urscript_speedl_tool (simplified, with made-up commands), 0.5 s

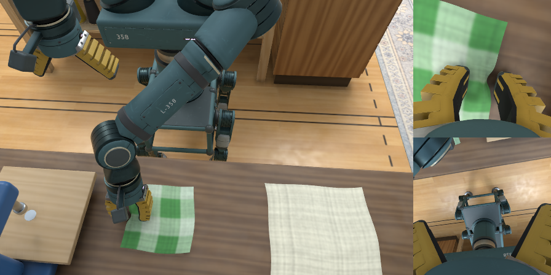R -237 394 397, 0 100 0, -100 0 8, 87. L -178 654 235, -1 96 -29, -100 0 3, 31. Camera 671, -2 84 55, 100 3 0

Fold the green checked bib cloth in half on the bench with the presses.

right: speedl(in_tool([0.000, 0.000, 0.000, 0.00, 0.00, 0.00]), a=5)
right: rq_move(1)
left: speedl(in_tool([-0.003, 0.000, 0.010, 0.00, 0.00, 0.00]), a=5)
left: rq_move(254)
